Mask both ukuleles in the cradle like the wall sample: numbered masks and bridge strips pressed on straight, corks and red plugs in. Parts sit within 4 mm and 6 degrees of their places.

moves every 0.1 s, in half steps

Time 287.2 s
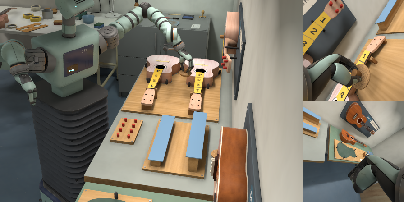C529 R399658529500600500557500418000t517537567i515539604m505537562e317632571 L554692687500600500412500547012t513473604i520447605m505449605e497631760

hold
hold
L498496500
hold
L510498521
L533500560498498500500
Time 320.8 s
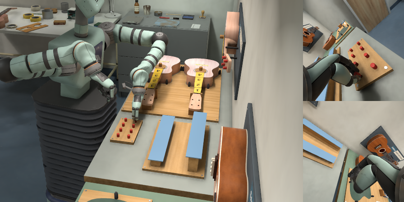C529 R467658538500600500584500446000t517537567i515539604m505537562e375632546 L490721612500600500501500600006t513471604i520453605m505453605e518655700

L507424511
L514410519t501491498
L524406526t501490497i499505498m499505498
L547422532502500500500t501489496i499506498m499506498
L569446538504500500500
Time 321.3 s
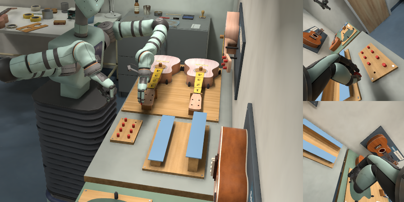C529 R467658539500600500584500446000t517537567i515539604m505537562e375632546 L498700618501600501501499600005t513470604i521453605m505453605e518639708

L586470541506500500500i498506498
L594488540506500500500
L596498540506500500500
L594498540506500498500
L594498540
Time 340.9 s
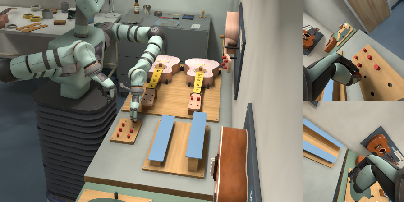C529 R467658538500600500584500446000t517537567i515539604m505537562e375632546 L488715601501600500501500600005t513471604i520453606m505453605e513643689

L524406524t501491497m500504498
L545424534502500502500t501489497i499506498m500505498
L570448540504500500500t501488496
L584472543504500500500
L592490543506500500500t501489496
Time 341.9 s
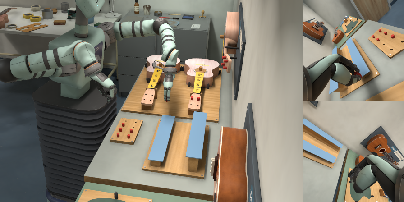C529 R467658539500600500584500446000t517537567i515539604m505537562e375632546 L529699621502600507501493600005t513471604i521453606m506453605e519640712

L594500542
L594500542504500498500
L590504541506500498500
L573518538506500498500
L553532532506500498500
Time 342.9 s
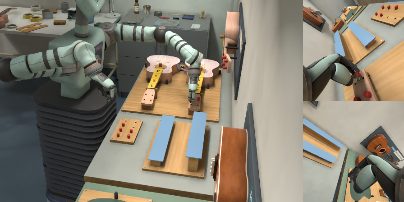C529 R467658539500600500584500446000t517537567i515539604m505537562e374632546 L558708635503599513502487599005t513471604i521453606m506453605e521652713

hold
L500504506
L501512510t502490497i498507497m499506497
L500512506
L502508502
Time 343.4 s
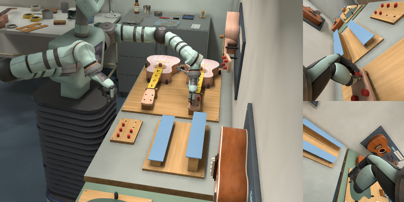C529 R467658538500600500584500446000t517537567i515539604m505537562e374632546 L558710635503599513502487599005t513471604i520453605m505453605e521653714

L500506500
L498506502
L498508504
L498510506
hold
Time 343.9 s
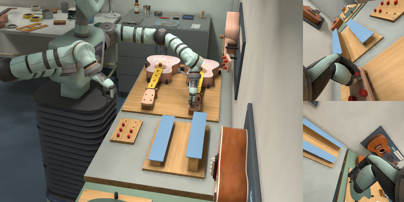C529 R467658538500600500584500446000t517537567i515539604m505537562e374632546 L559713635503599513502487599005t513471604i520454605m505454605e520655713

L498500504
hold
hold
Lt501492497i499505498m500504498
Lt500497499i500502499m500501499
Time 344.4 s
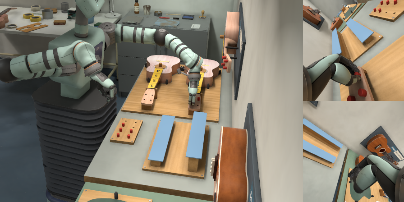C529 R467658538500600500584500446000t517537567i515539604m505537562e374632546 L558713636503599513502487599005t513471604i520454605m505454605e521655713

Lt500501500i500499500m500499500
Lt500501500
Lt500502500i500498500m500498500
Lt500502500i500498500m500497500
Lt500506500i500492500m500492500
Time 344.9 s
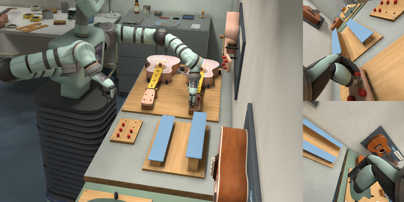C529 R467658538500600500584500446000t517537567i515539604m505537562e374632546 L559713636503599513502487599009t513474604i521451605m505452605e521655713

Lt500509500i500488500m500488500
Lt500507500
hold
hold
Li499500500
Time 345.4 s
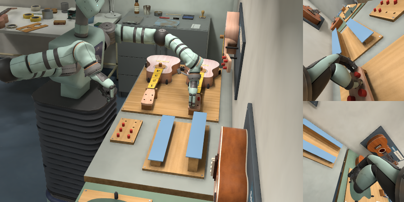C529 R467658538500600500584500446000t517537567i515539604m505537562e374632546 L559713636503599513502487599030t512482604i521439605m505439605e521655713

L498494502
L498484500
L494470497e500478494
L481448492
L465432487498500500500
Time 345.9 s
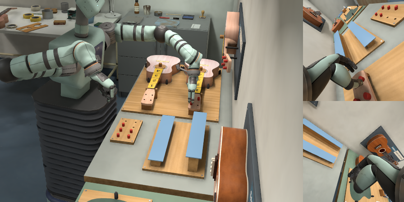C529 R467658538500600500584500446000t517537567i515539604m505537562e374632546 L556705634503599513502487599030t512482604i520440605m505439605e521651713

L438440479496500500500
L415458471494500500500
L403478466
L399494464496500502500
L399498464494500502500e495474482
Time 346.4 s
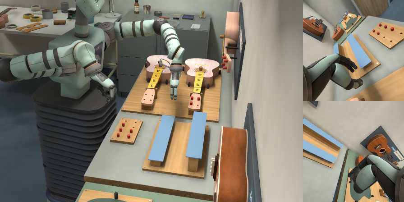C529 R467658538500600500584500446000t517537567i515539604m505537562e374632546 L532699625503600509501491600030t512482604i520440605m505439605e520641715

L399500464494500502500e492470477
L399500464494500502500
L399498464
L399498464496500502500
L399500464494500502500
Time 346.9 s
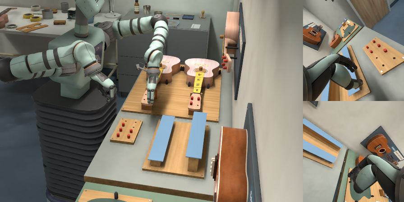C529 R467658539500600500584500446000t517537567i515539604m505537562e375632546 L507699615502600506501494600030t512482604i520440605m505439605e517633706

L399498464494500502500
L399498466494500502500
L399500466
L405508468496500502500
L432534475496500502500
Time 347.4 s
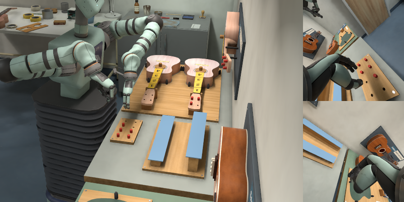C529 R467658538500600500584500446000t517537567i515539604m505537562e375632546 L480700605501600502501498600030t512482604i520440605m505439605e510629690

L461562487
L484576497
L496574502498500500500
L498556504
L498534502
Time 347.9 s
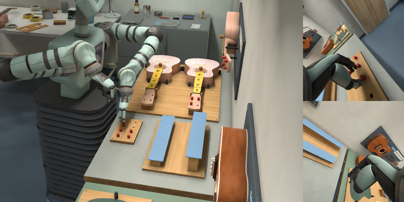C529 R467658539500600500584500446000t517537567i515539604m505537562e375632546 L475719603500600500501500600030t512482604i520440605m505439605e510644684

L498516502
hold
hold
hold
hold
L498504504t500498500i500502500m500502500
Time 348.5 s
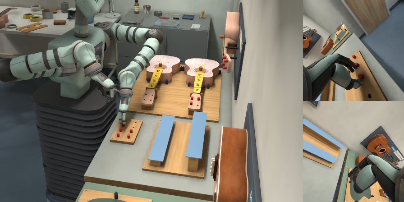C529 R467658538500600500584500446000t517537567i515539604m505537562e375632546 L475721603500600500501500600030t512482604i520440605m505439605e511646684

L498514504t500495500i500505500m500504500
L498518502m500504500
L498516502t500496500i500505500m500504500
L498508504t500496500i500505500m500504500
Li500505500m500504500
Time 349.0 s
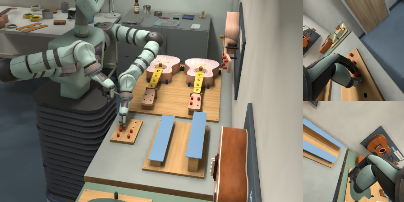C529 R467658538500600500584500446000t517537567i515539604m505537562e375632546 L475725603500600500501500600019t513477604i520446605m505445605e511650683

Lt500497500i500505500m500504500
Lt500496500i500505500m500504500
Lt500496500i500505500m500504500
Lt500496500i500505500m500504500
Lt500501500i500501500m500505500
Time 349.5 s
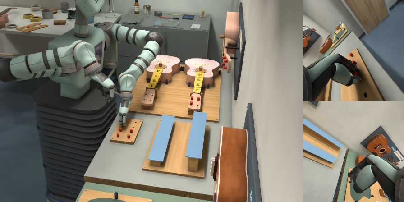C529 R467658538500600500584500446000t517537567i515539604m505537562e375632546 L475725603500600500501500600008t512473605i520453606m505451605e511650684

L498496502m500505500
L498484502t500498499i500503499m500500499
L500468502t501491498i499505499m500500499
L503444508t501488497i499506498m500501498e499448508
L507420513m500503499
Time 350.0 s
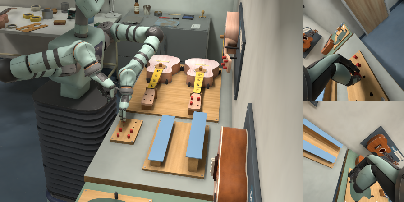C529 R467658538500600500584500446000t517537567i515539604m505537562e375632546 L476716604500600500501500600006t512471604i520454606m505452605e511643684

L518406521t501492498i499506498
L532406525t502491497m500504498
L557428531502500500500t502490497i498507498m499505498
L583454533504500500500t502488496i498508497
L597478534504500500500
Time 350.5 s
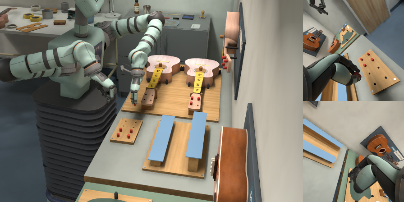C529 R467658539500600500584500446000t517537567i515539604m505537562e375632546 L488699610500600501501499600005t512471604i520454606m505453605e513627697

L603494532504500500500
L603500532506500498500i498507497
L603500532506500498500
L601500532m500506498
L601500532504500498500
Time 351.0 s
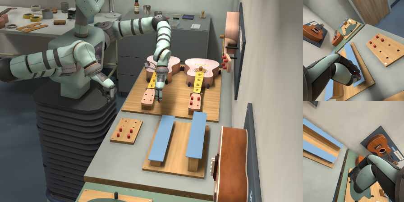C529 R467658538500600500584500446000t517537567i515539604m505537562e375632546 L520699619501600505501495600003t513470604i520456605m504452606e518635710

L603500532506500498500
L603500532t501490497m500508496
L603500532504500498500
L603500532506500496500
L601500530t500491497i499502499
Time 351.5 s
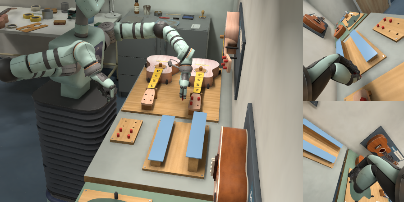C529 R467658539500600500584500446000t517537567i515539604m505537562e374632546 L549699627502599510502490599001t514469604i520458604m504451606e520644712

L599502530504500498500
L585516529506500498500
L564532525
L534534517504500496500
L509528511
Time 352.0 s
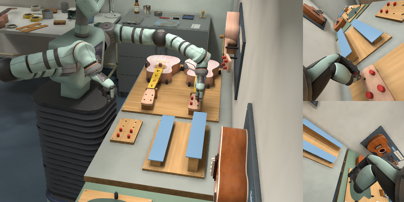C529 R467658538500600500584500446000t517537567i515539604m505537562e374632546 L566706633503599513502487599002t514469604i520458604m504451606e519653704

L500512506t498491497e498502496
hold
L496496502t498493498i500501500m501508496
hold
Li500500501
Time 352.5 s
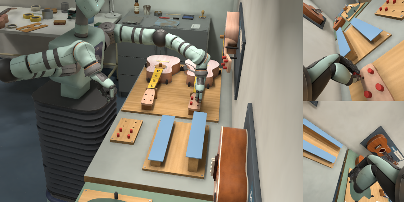C529 R467658538500600500584500446000t517537567i515539604m505537562e374632546 L566708633504599514502486599003t512470604i520458605m506451606e519653704

L498498504t499494498
L497506508i499500500m499507496
L493512511
L497512506t500493498
L500510502
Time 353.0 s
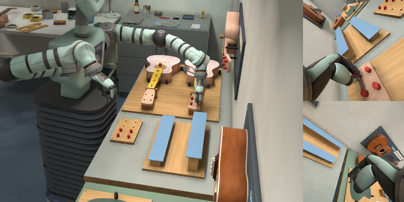C529 R467658539500600500584500446000t517537567i515539604m505537562e374632546 L566710634504599514501486599003t512470604i519458605m505451605e519654706

L500508502
L498506504
L498508506
L498508506
L498504504
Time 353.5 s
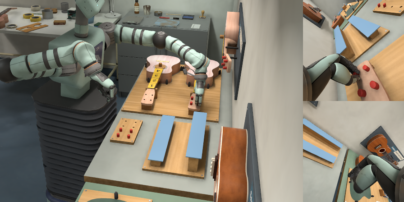C529 R467658539500600500584500446000t517537567i515539604m505537562e374632546 L566713634504599514502486599003t512470604i519458605m505451605e519656705

hold
hold
hold
Lt500497499m500504498
Lt500499500m500501500
Lt500501500i500499500m500499500
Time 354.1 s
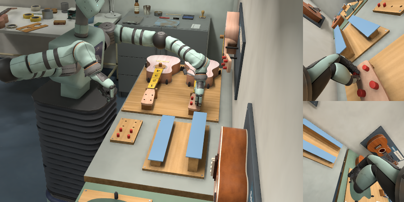C529 R467658539500600500584500446000t517537567i515539604m505537562e374632546 L566713634504599514501486599004t511471604i519458605m505449606e519657705

Lt500502500i500498500m500499500
Lt500503500i500497500m500498499
Lt500503500i500496500m500498499
Lt501508500i502484501m500492499
Lt501509500i502479500m500489499
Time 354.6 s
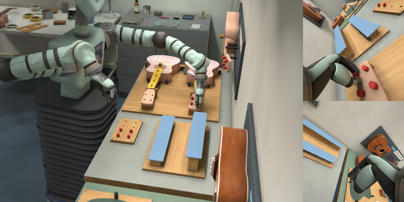C529 R467658538500600500584500446000t517537567i515539604m505537562e374632546 L566713634504599514501486599014t511475604i520452605m505445605e519657705

Li500483500m500491500
Li499494500m500498500
Li499501500
hold
L496490502i500502500m500501500
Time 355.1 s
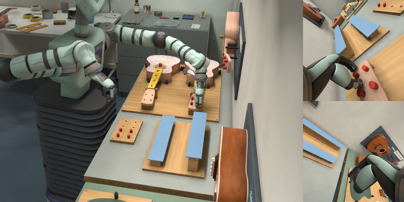C529 R467658538500600500584500446000t517537567i515539604m505537562e374632546 L566713634504599514501486599031t512482604i520439605m505439605e519657705

L496478500
L490458495
L475434486498500500500
L450432474496500500500
L427450462496500502500e497456512
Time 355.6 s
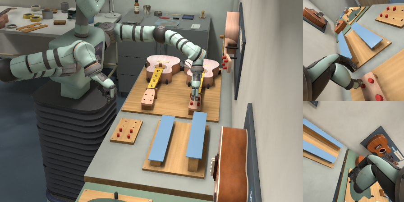C529 R467658539500600500584500446000t517537567i515539604m505537562e374632546 L559700629504599512501488599030t512482604i520440605m505439605e520649708

L410472455496500502500
L404488452494500502500
L402496450494500502500
L404498450494500502500
L404498450
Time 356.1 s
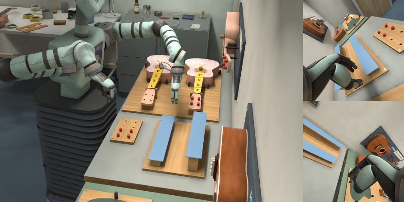C529 R467658538500600500584500446000t517537567i515539604m505537562e375632546 L535698617503600508501492600030t512482604i520440605m505439605e519641706

L402500450496500502500e487478463
L402498450494500502500e484476457
L402498452494500502500e480474453
L404498452494500502500
L404498450494500500500
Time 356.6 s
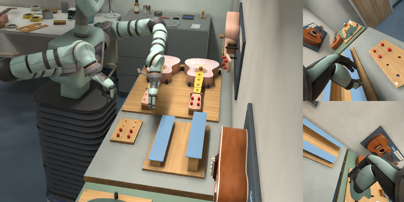C529 R467658538500600500584500446000t517537567i515539604m505537562e375632546 L506699601501600504501496600030t512482604i520440605m505439605e513634694

L404500450494502500500
L404500450
L419518461496500502500
L444548475
L469570487
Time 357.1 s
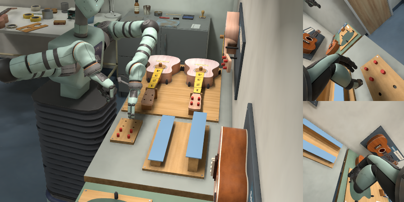C529 R467658538500600500584500446000t517537567i515539604m505537562e375632546 L485707590500600501502499600030t512482604i520440605m505439605e505632679

L490578497498500500500e494546474
L498568502e497540482
L498546504
L498524504
hold
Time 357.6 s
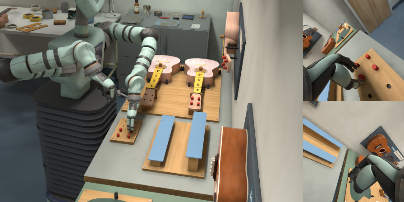C529 R467658538500600500584500446000t517537567i515539604m505537562e375632546 L485721589500600500502500600030t512482604i520440605m505439605e504641675

hold
hold
hold
L498506502t501496500i500504500m500504500
L498516502
L498518504t500496500i500504500m500504500
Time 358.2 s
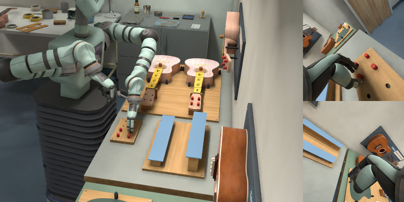C529 R467658538500600500584500446000t517537567i515539604m505537562e375632546 L485723589500600500502500600025t513479604i520442605m505442605e504643675

L498516504t500496500i500504500m500504500
Lt500496500i500504500m500504500
L498500502i500504500m500504500
Lt500497500i500504500m500504500
Lt500496500i500504500m500504500
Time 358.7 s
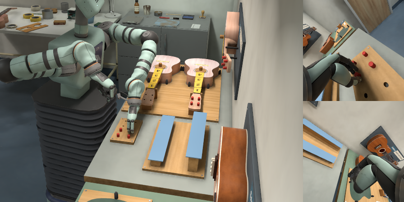C529 R467658538500600500584500446000t517537567i515539604m505537562e375632546 L485725589500600500502500600015t513475604i520447605m505447605e504645674

Lt500496500i500504500m500504500
Lt500496500i500504500m500504500
Lt500501500i500504500m500504500
L498496504i500500501m500504500
L498486502t500497500i500501500m501500500
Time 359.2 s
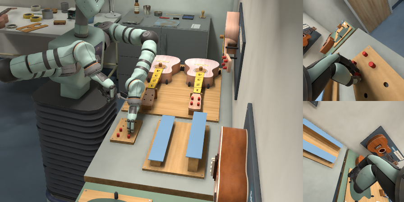C529 R467658538500600500584500446000t517537567i515539604m505537562e375632546 L485725589500600500501500600008t513474605i520452606m505453605e504645674

L498470502t501491498i499503499m500501499
L501446508t501488497i499504498m500502498
L505424514t501490497
L510410523t501490497i499506498m500505498
L513406535t501490497e509436541
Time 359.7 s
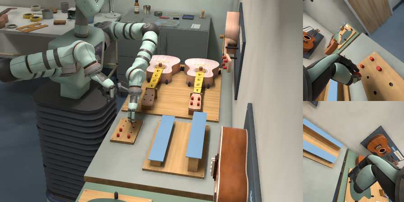C529 R467658538500600500584500446000t517537567i515539604m505537562e375632546 L486710592500600500501500600006t513470604i520452605m506452605e506634679

L517424559502500500500t501488496i499507498m499506498e513438557
L521446581504500500500
L520470597506500500500
L519490605508500499500
L519498605508500499500
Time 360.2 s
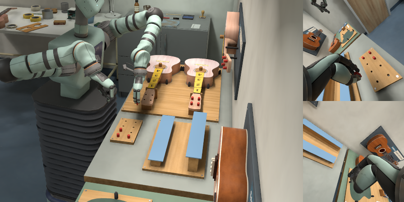C529 R467658539500600500584500446000t517537567i515539604m505537562e375632546 L492697613501600503501497600005t513470604i521453606m505453605e511621699

L519500605508500499500
L519500607508500499500
L517500607508500497500e501486588
L517500607508500497500e495488589
L516502603508500499500
